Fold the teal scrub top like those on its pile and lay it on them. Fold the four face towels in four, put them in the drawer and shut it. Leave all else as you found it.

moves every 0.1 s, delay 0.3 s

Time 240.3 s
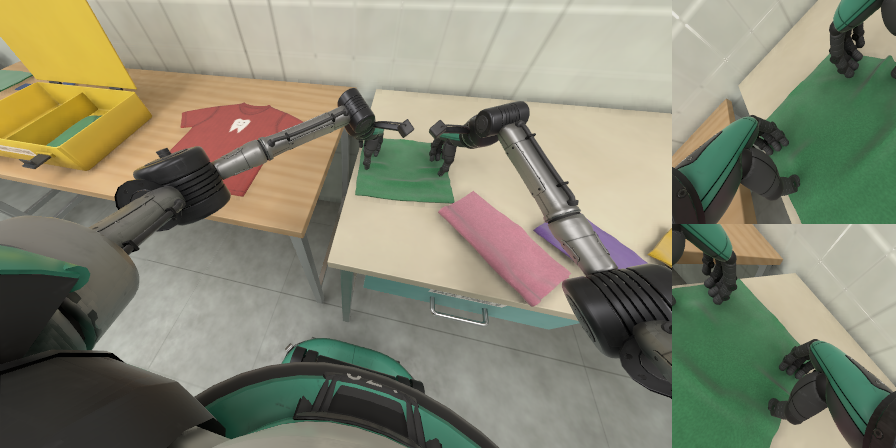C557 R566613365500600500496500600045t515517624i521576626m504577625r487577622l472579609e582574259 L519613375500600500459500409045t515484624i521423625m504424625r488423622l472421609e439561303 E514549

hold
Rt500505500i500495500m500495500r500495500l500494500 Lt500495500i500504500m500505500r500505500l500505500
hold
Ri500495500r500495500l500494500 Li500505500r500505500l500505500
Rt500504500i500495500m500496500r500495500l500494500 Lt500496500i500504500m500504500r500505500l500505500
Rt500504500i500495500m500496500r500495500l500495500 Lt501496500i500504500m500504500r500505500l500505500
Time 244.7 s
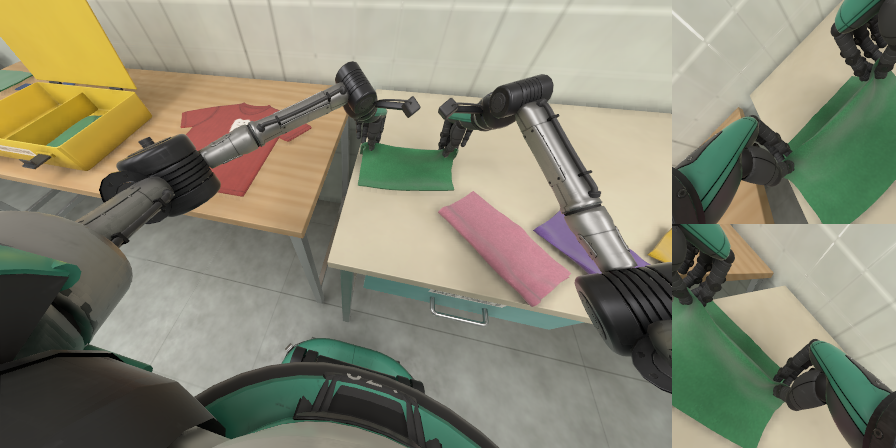C557 R567594364500600506498494600002t515536625i522552626m504554626r487547622l472549609e585572258 L519595374503600506458506409001t515462624i521447626m504446625r487453621l472451609e436557304 E514549

R500477488504507500500 L503477500504507497500
R501480487504508500500e509501492 L504480500504508497500
R502482484505510500500 L506482499504510497500
R503485480506511499500 L509485498505512497500
R503487476506513499500 L512486497505513496500
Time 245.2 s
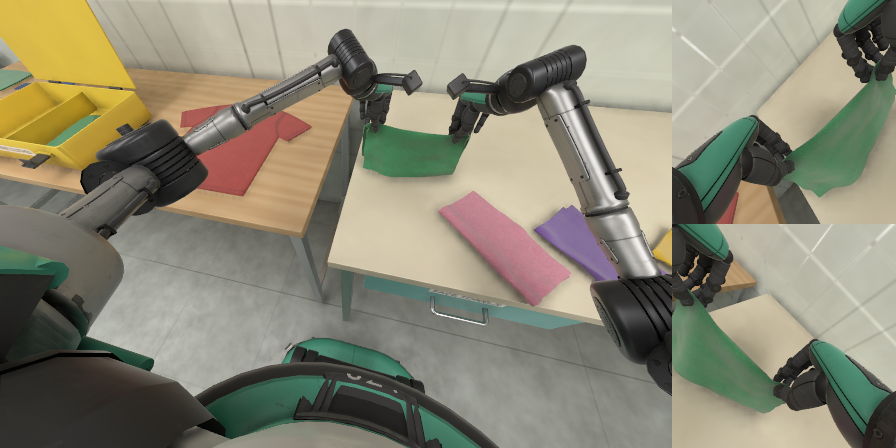C557 R567582358502599514511486598002t514536625i522552626m504554626r487547622l472549609e589572255 L521582375508599512447515416001t515462624i521446626m504446625r487453621l472451609e432553305 E514549

R504488473506515499500 L515488496505515496500
R504491471505516498500 L517491494505516495500
R505495470505516498500 L519495492504516495500
R505498470504515498500 L519498491503515496500
R505499470503514497500 L520499489503514496500
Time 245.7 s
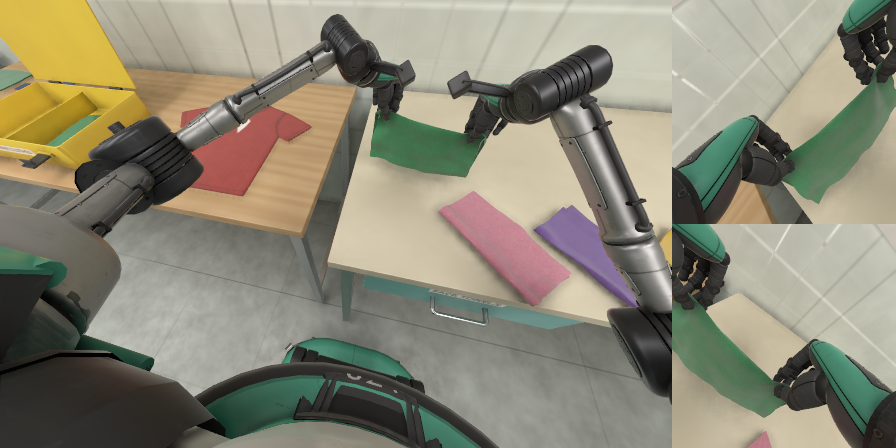C557 R569576346508597524533475591002t514537625i522552626m504555626r487547622l472549609e593577247 L528576373518597518430525433001t516462624i521446627m504446625r487453621l472451609e431552305 E514549

R504500470503513497500 L520500486502514496500
R504501469503513498500 L519501485502513496500
R503501469502513498500 L518500484502513496500
R501502470502512497500e502503491 L516501483501512496500
R498506471502511497500e502503490 L513505482501511496500
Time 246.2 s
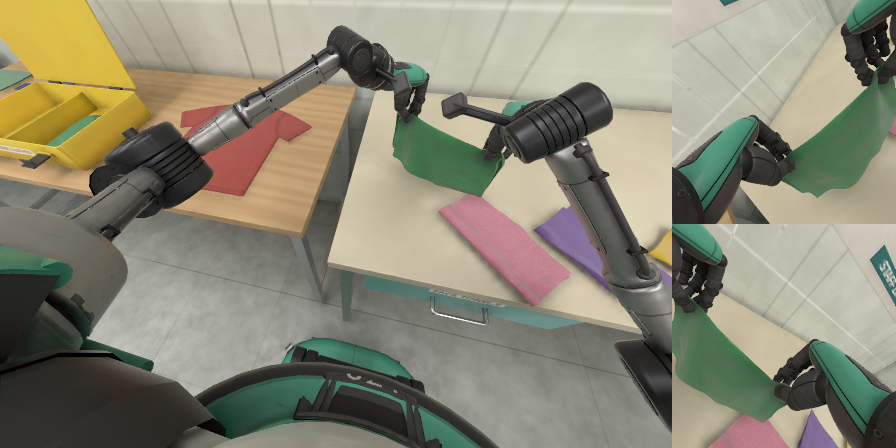C557 R572575330519594529554466577002t513537625i522552626m504555627r487547622l472549609e594581239 L539576367529594516417534455000t516461624i521446627m504446625r487453621l472451609e435555304 E514549

R495511471502510497500 L509510480501510496500
R491514475502507497500 L501513481501507496500e489511494
R488517481501503497500 L491517484501503496500e481511493
R483518486501501498500 L483518487e477512490
R479519489 L479519489500500498500e476512489
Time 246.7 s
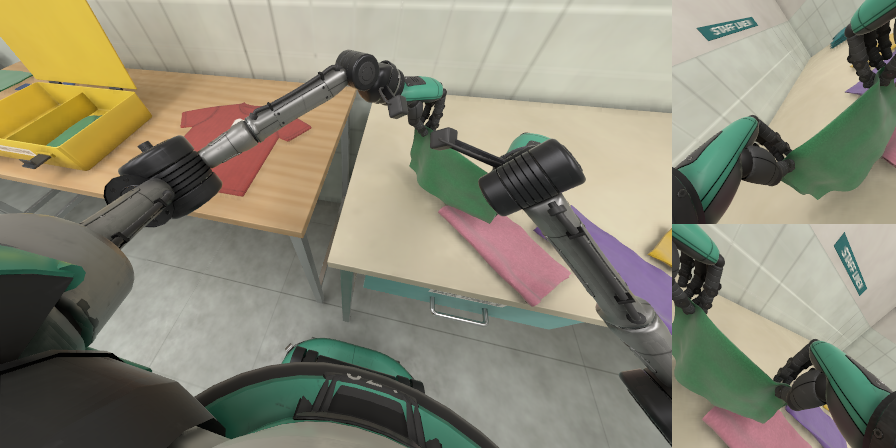C557 R570580314530591529566458563002t512537624i522552626m504556627r487547622l472549609e595584232 L545580356539591513413541472000t517461624i521445627m504446625r487453621l472451609e434559303 E514549

R478518489 L479518489
R480517489e487512494 L480518489
R481516488e483515489 L481516489
R481516488e480517487 L481516488
R482515489e479516486 L482516489
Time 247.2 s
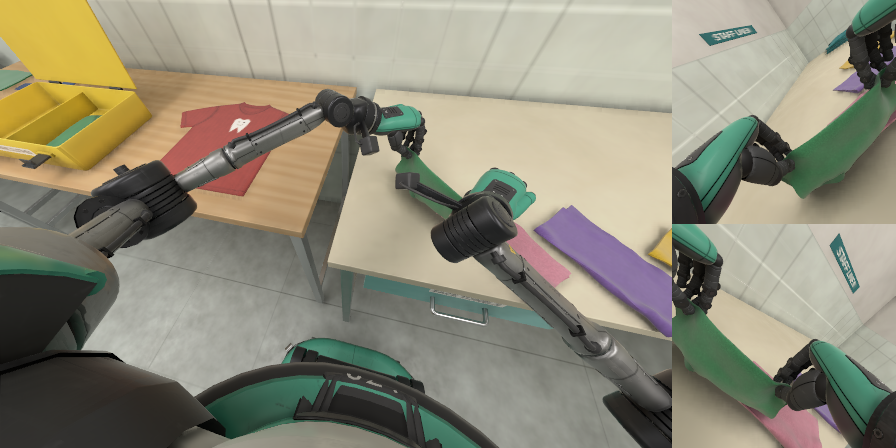C557 R560589308531590530565457562002t512537624i522552626m504556627r487547622l472549609e590589229 L535589350542590514414544472000t517461624i521445627m504446625r487453621l472451609e422565297 E514549

R484515490e480515484 L483516490
R485516491499500500500e480513483 L485516491499500501500
R486517491499500501500e480512483 L486516491499500502500
R486516492498500502500e480510483 L487515492499500503500
R487515492498500502500e479509483 L487515492499500503500
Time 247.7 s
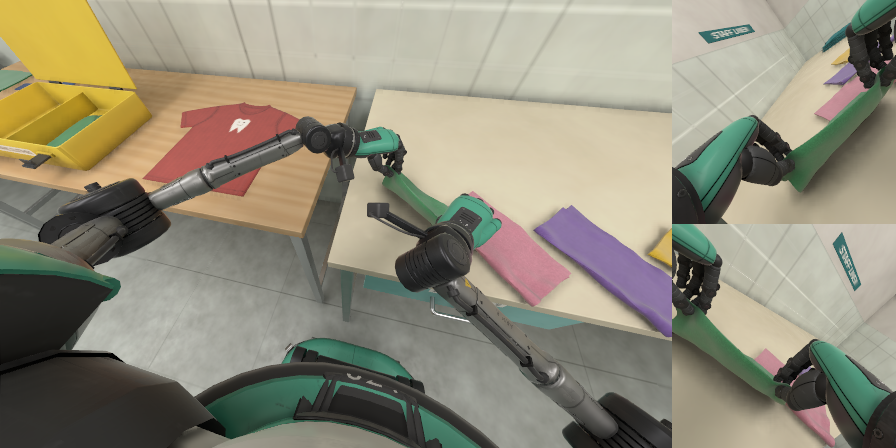C557 R551598302531590529565457563002t512537624i522552626m504556627r487547622l472549609e579597221 L526598345541590513414543472000t517461624i521445627m504446625r487453621l472451609e412567291 E514549

R487512492498500502500e479508483 L487513493499501503500
R487512492498500502500e479508483 L487513492499501503500
R487510493498500503500e478506483 L487511492499500504500
R488510493497500503500e478505483 L488509493498500504500
R489508493497500503500e479504485 L489508493499500504500
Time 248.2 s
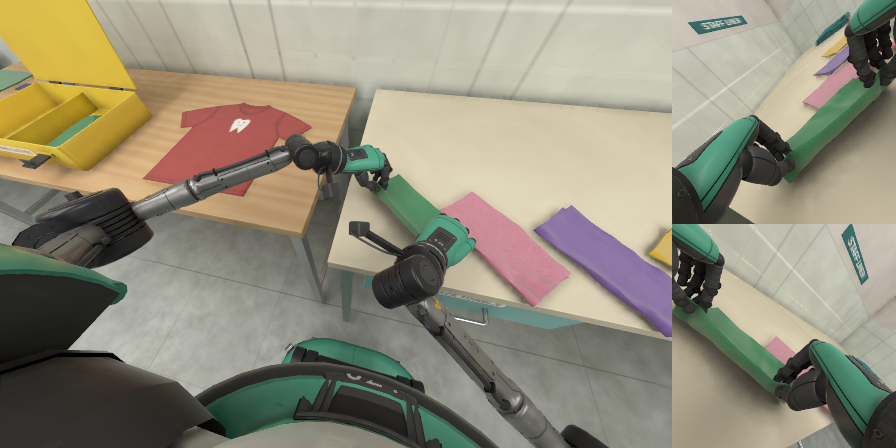C557 R544606298528593526567462564002t512537624i522552626m504556627r487547622l472549609e568602212 L519606340536592512412538472000t517461624i521445627m504447625r487453621l472451609e407567288 E514549

R490507493497500503500e485502489 L489508494499500504500
R493504496e493501495 L493504496
hold
hold
hold
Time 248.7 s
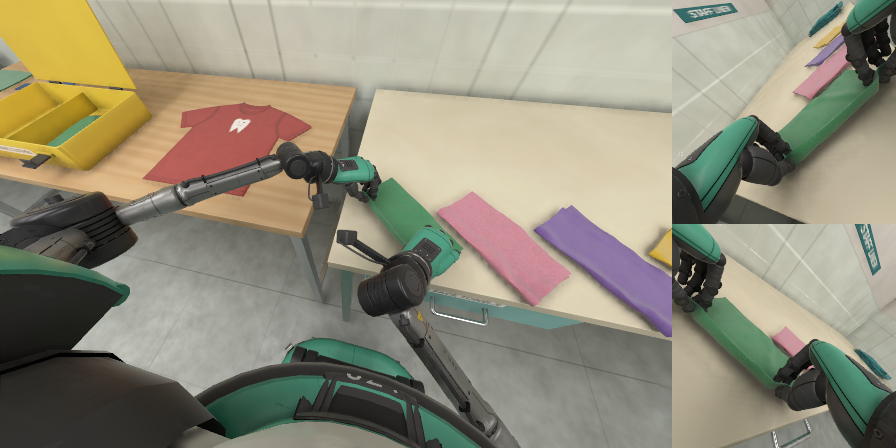C557 R538610295523595522568468566002t512537624i522552626m504556627r487547622l472549609e559604206 L513611337531595510410532471000t517461624i521445627m504447625r487453621l472451609e403566286 E514549

Ri497480490r500501500 Lm501509496
Rt506525489i498489495m500494496r500506500l499505501 L500500500t502477489i499514494m500502498r499494501l499494501
Rt504503497i499507499m500507498r499515501l499514501 Lt499499498i500495499m500491500r500487501l498485501
Rt503487500i499517500m500514499r500523500l500522500 Lt498515500i499490498m500488499r499478501l500479500
Rt503482500i500518499m500513499l501516500 Lt498519500i498483499m500484500r500484500l501485499
Rt502483501i500515499m500510500l501507499 Lt499518501i499485499r501492499l501493499
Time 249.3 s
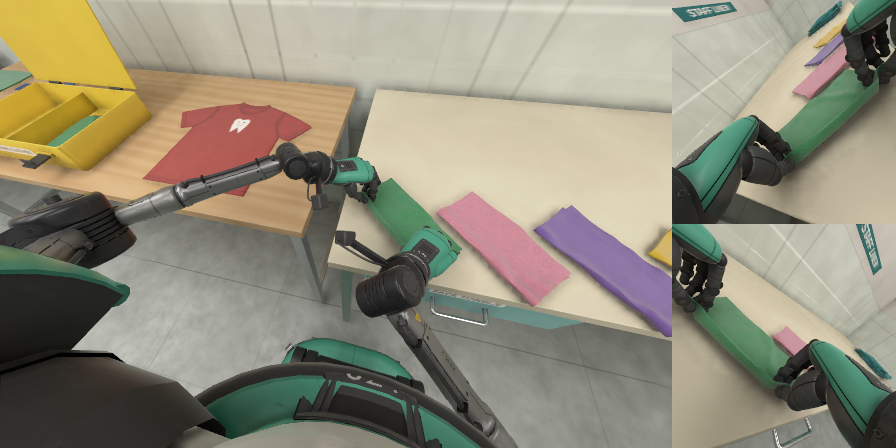C557 R538610295523595521568469566006t513538623i521556626m504560625r487557623l471559610e559604206 L513611337530595510410532471005t516461623i522442626m504441625r487444622l471441610e403566286 E514549

Rt500493501i500506500m500504500r501504499l501505499 Lt500507500i500493500m500494501r501495499l501494499
Rt500499500i500501500 Lt500501500
Rr500501500 Lt500498500r500497500
Rt500501500i500499500
hold
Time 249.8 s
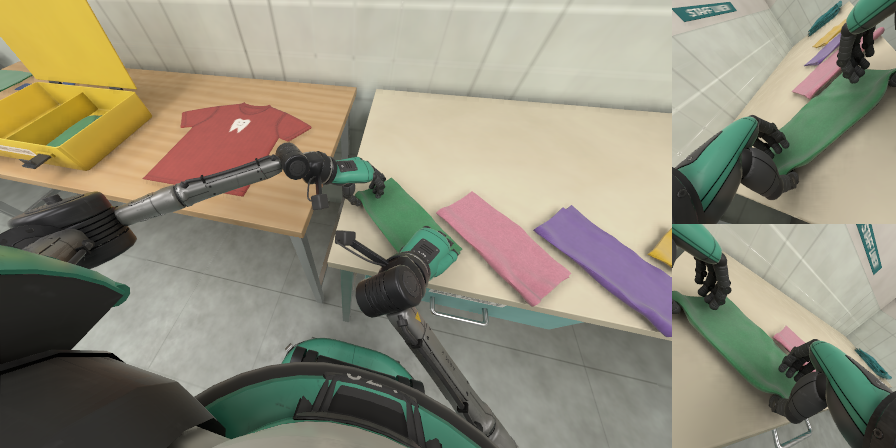C557 R538610295523595521568469566037t515520624i521573625m504572625r488572621l472573609e559604206 L513611337530595510410532471037t515480624i521428625m504428625r488429621l472426609e403566286 E514549

hold
L500499500500500501500
R499498499499500502500 L498498499499500503500
R497495498497500504500 L497495498498500504500
R497490498494500506500 L497490498498500507500
R498484500492500508500 L497484499498499509500
R503477504492498508500 L499477499497497509500
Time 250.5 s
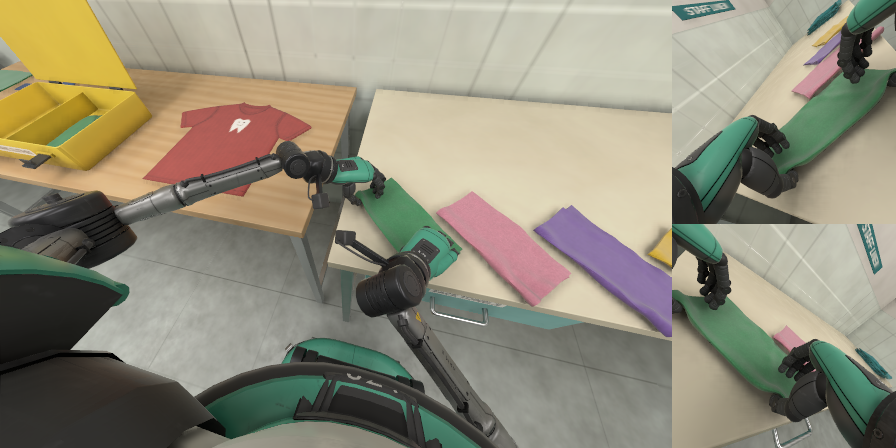C557 R537609294520596519569472566036t515521624i521572625m504572625r487573622l472574609e557604206 L512610337527596508409528471035t515478624i521428625m504428625r488428622l472425609e403566287 E514549

R508471509492496507500 L499471501497494508500
R514467517493491506500 L489467506498489507500
R519467524495486505500 L476467512498485506500
R527472526497483502500e510494532 L467473515498483504500
R531480524499484500500e517494523 L466481515498483503500
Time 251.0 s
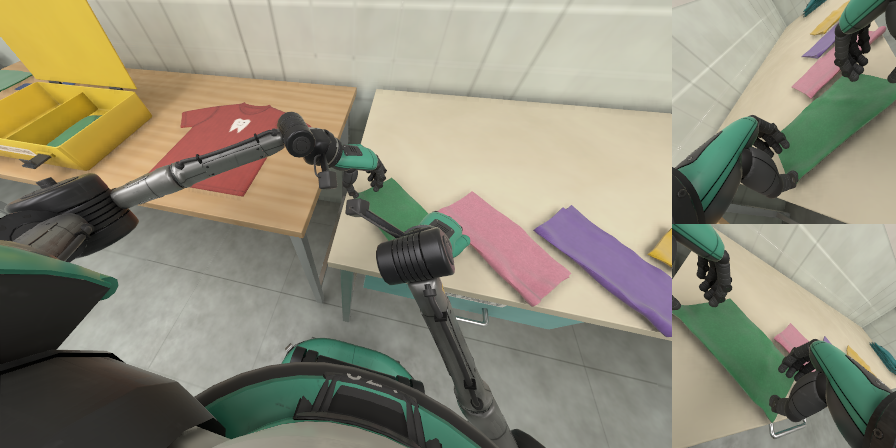C557 R538598296507600507569490572036t515521624i521572625m504572625r487573622l472574609e550604218 L510599337514599505408514464035t515478624i521428625m504428625r488428622l472425609e404560291 E514549

R522489515501490500500 L479490509499489502500
hold
hold
hold
hold
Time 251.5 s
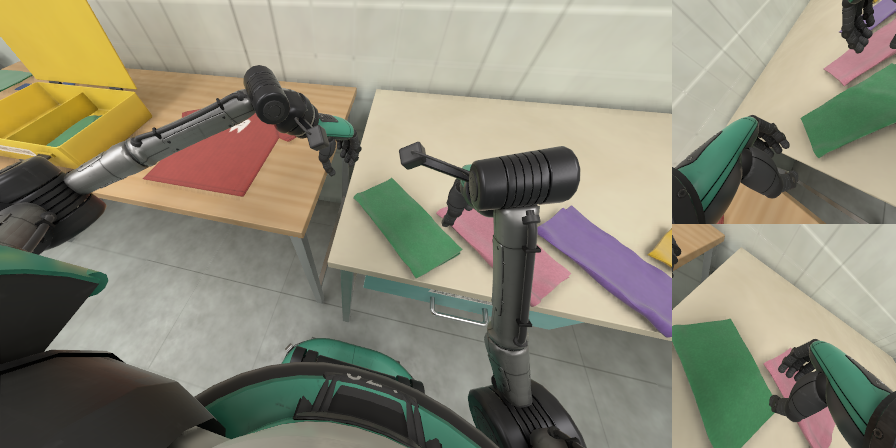C557 R550587307502600504549495587036t515521624i521572625m504572625r487573622l472574609e555601228 L496588343507600505420508441035t515478624i521428625m504428625r488428622l472425609e398554289 E514549

B493502500
B481506500
B469511499
B458515499
B449517499
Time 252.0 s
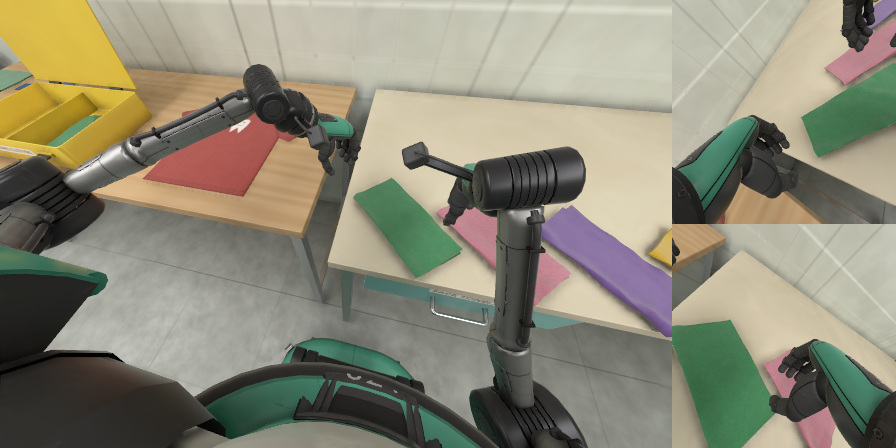C557 R550588307502600504550496587036t515521624i521572625m504572625r487573622l472574609e553601225 L496589342506600504419507441035t515478624i521428625m504428625r488428622l472425609e397554286 E514549

B444518499
L500499499 B443519499
B444519499
B449517500
R500500501 B457515500
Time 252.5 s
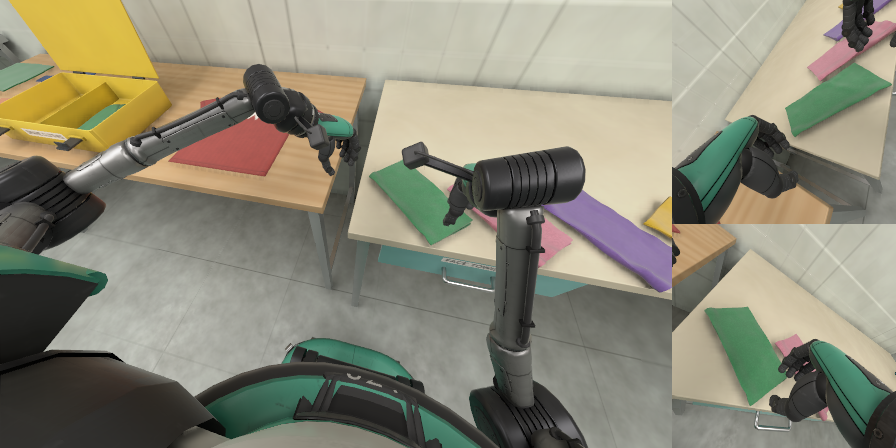C557 R550588307502600505550495587036t515521624i521572625m504572625r487573622l472574609e553602225 L496588343506600505419508441035t515478624i521428625m504428625r488428622l472425609e397554287 E514549

B467511500
B479507499
hold
hold
hold
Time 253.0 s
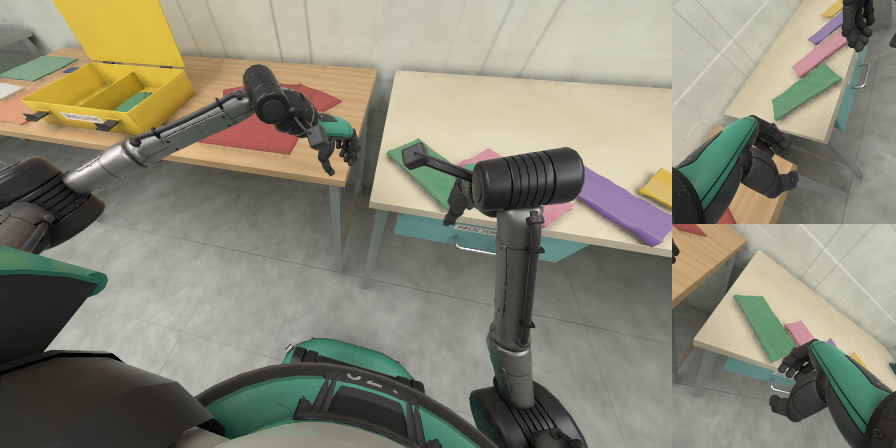C557 R550587308503600505550494587036t515521624i521572625m504572625r487573622l472574609e555602228 L497588343507600505420508441035t515478624i521428625m504428625r488428622l472425609e399554290 E514549

hold
hold
hold
L500500500
hold
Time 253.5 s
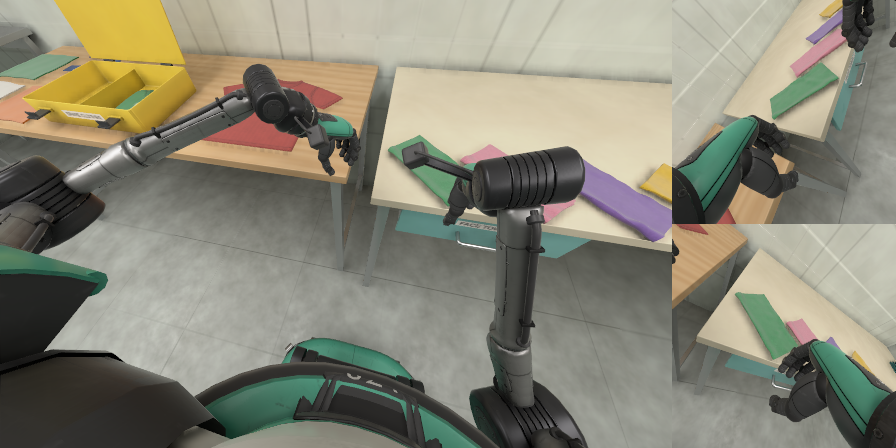C557 R550588307502600504550495587036t515521624i521572625m504572625r487573622l472574609e555601228 L496588343506600505419508441035t515478624i521428625m504428625r488428622l472425609e398554289 E514549

hold
hold
Re505499501
Re521497504
R500500500e534493506
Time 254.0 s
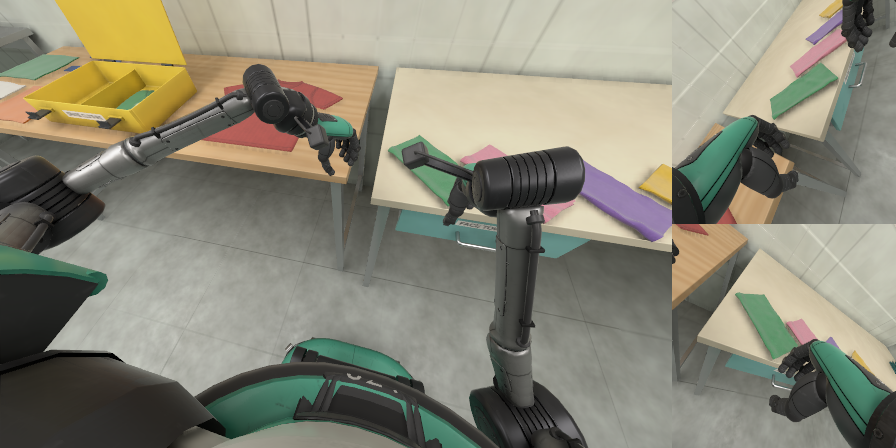C557 R550588307502600504550495587036t515521624i521572625m504572625r487573622l472574609e555602228 L496588343506600505419508441035t515478624i521428625m504428625r488428622l472425609e398554289 E514549

Re539490507
Re538488508
Re537486508
Re535483508
R503503499501499500500t500498500i500502500m500502500r500502500l500502500e530486500 L498499499500501500500
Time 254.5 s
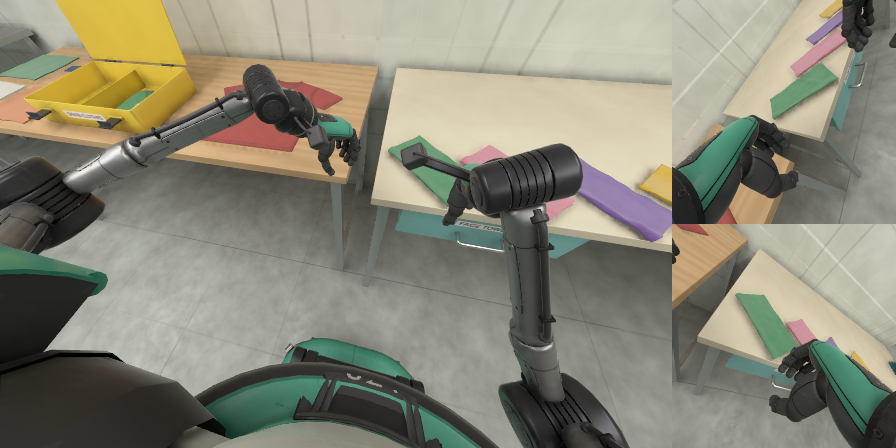C557 R550588307503600505550495587036t515521624i521572625m504572625r487573622l472574609e571598231 L496588343506600505419508441035t515478624i521428625m504428625r488428622l472425609e398554289 E514549

R508508498504498499500e523494485 L493499498500503500500
R512512497506497497500i500502500m500502500r500502500l500502500 L489499497500504500500
R515514496508497496500 L487498496500505500500
R517515496509497496500 L486498495500506499500
R518517496509497496500 L485498495500507499500
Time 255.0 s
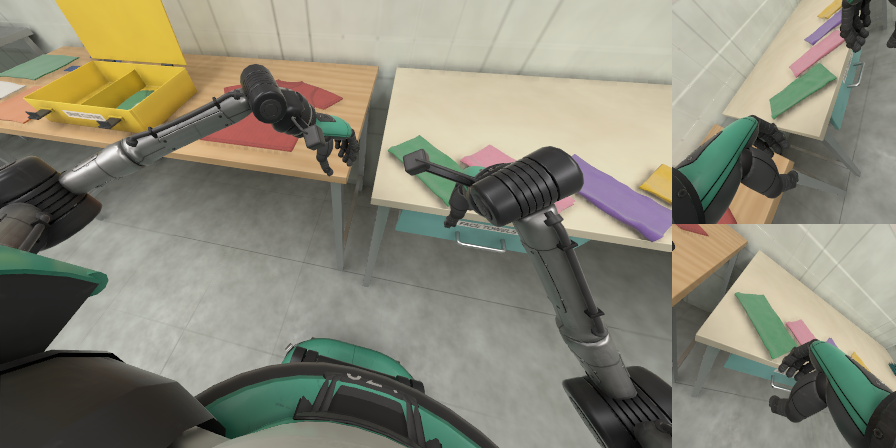C557 R553591307505599510547489587039t515520624i521574625m504574625r487575622l472576609e586592227 L494588342506600505417508444035t515478624i521428625m504428625r488428622l472425609e396553287 E514549

R519518495510497496500 L484498496500507500500
R520519495511497495500 L483498496499507500500
R521520495511496495500 L482498495499508500500
R522522495511496495500 L481498495500508500500
R521522495512496495500 L481498495500508500500
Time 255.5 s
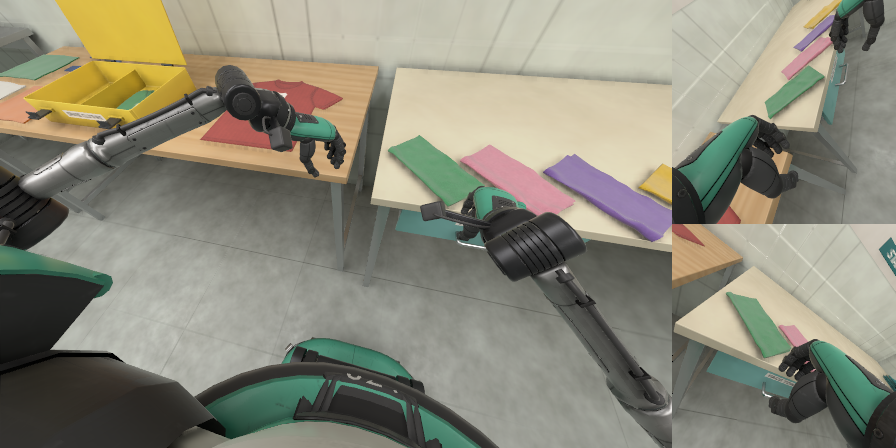C557 R562599306512596526541472587040t515520624i521574625m504574625r487575622l472577609e597587206 L486587340507600504412509454035t515478624i521428625m504428625r488428622l472425609e390550282 E514549

R518522496513496495500e510480471 L480498495499508499500
R516522496513496495500e505485476 L480498495499508499500
R515523497513496496500e498492479 L480497495500508500500
R514523497513496496500e493499481 L480498494500508500500
R514522497513496496500e489503483 L481498495500508500500
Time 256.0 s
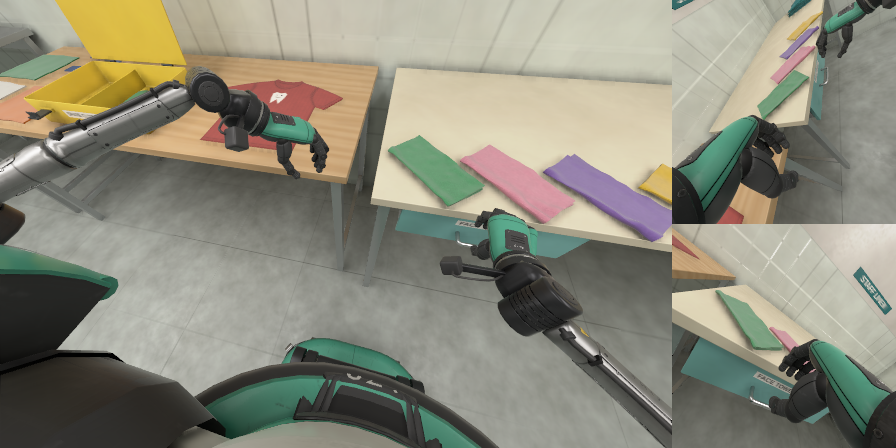C557 R573610304518586547531450581040t515520624i521574625m504574625r487575622l472577609e604577188 L476586337509600503406509467035t515478624i521428625m504428625r488428622l472425609e383546276 E514549

R514522497512496496500e487506486 L481498495499508500500
R514522497512497496500e487508490 L481497495499508500500
R513522498511497496500e489509496 L482499495500507500500
R511521501511497497500 L484499496500507500500
R509519504510499497500 L485498496499507500500
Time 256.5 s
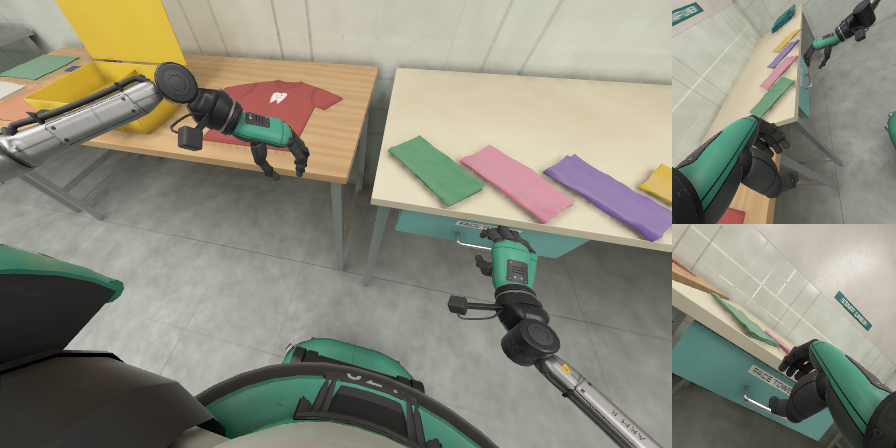C557 R582623304519570569519428567040t515520624i521574625m504574625r487575622l472577609e599578180 L464585334509600502402510483035t515478624i521428625m504428625r488428622l472425609e379541270 E514549

R507519506510500498500 L485498496499506500500
R506518507509500498500e498511518 L486499497500505500500
R505516506508500498500 L488499497500505500500
R504511504506500498500 L492498498500504499500
R502505502 L496499499
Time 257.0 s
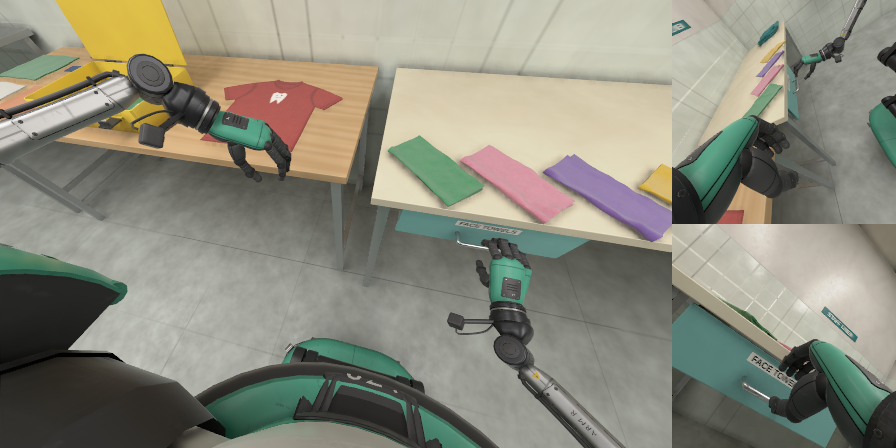C557 R587632305520556580514417554040t515520624i521574625m504574625r487575622l472577609e595584185 L456584332510600501401510494035t515478624i521428625m504428625r488428622l472425609e377538267 E514549

hold
hold
hold
hold
hold
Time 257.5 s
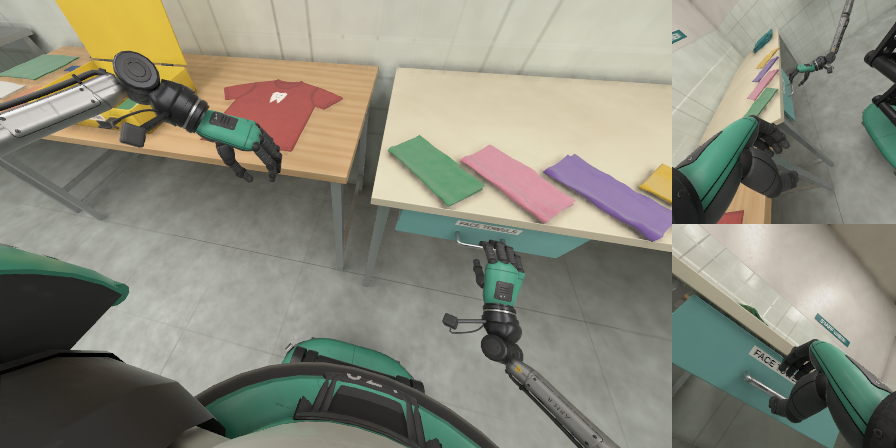C557 R588636307522550584512413548040t515520624i521574625m504574625r487575622l472577609e594586188 L453584331511599501401511498035t515478624i521428625m504428625r488428622l472425609e376537266 E514549

L500500499
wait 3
E492500
E468500
E435500
E404500
E388500
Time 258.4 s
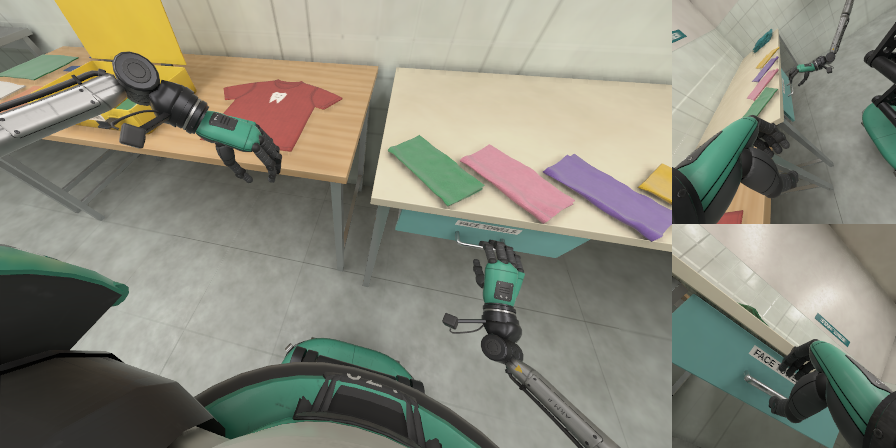C557 R587636309520550584511413549040t515520624i521574625m504574625r487575622l472577609e595586190 L452584330511599501401511497035t515478624i521428625m504428625r488428622l472425609e376537264 E513549

E392500
E415500
E449500
L500500500499500500500
hold
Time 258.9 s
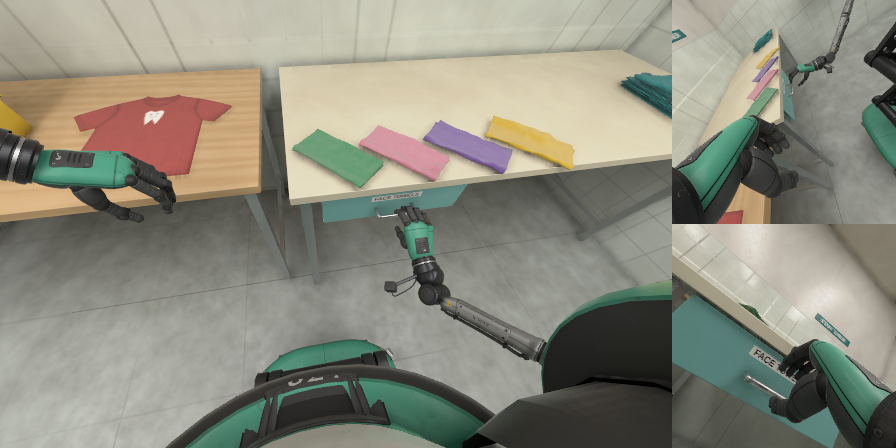C557 R530636343474550583484413547040t515520624i521574625m504574625r487575622l472577609e599586245 L403584292509599506417511446035t515478624i521428625m504428625r488428622l472425609e373537195 E482549

hold
hold
hold
hold
R498502504t500504500i500496500m500496500r500496500l500496500
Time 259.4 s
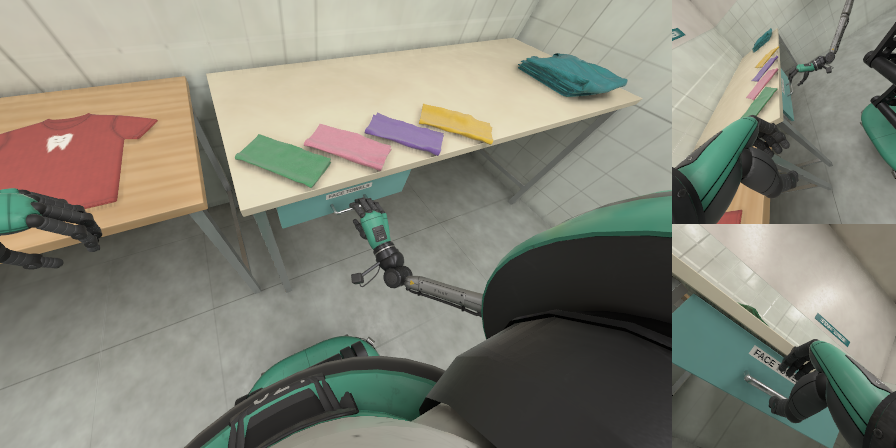C557 R520636345467550580481413546040t515520624i521574625m504574625r487575622l472577609e596586254 L398584284508599506421510439035t515478624i521428625m504428625r488428622l472425609e375538186 E477549

R497505507t500505500i500495500m500495500r500495500l500495500
R496507510t500505500i500495500m500495500r500495500l500495500
R496507512t500505499i500498500m500499500
R496507512t501513497i500494499m500497499
R496508512t500501500i500499500m500499500
R495508513t500505499i500496499m500497499
